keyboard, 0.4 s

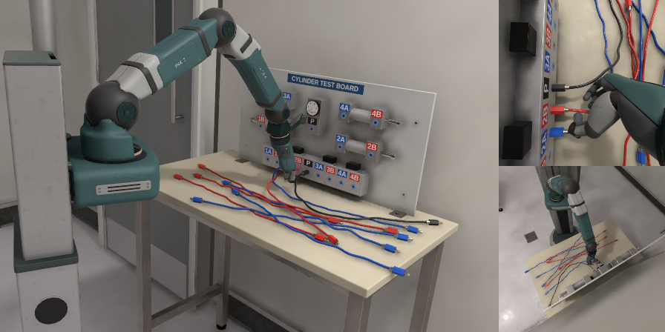R 155 492 1490, 8 66 75, 22 72 -66, 19, tips 17 25 106, 16 73 108, 6 44 75. Base. Camera 1396, 2 31 95, 100 -5 0

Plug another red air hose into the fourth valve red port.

> a14 r29 s46 k1 q9 l4 x2 index 1 -3 0
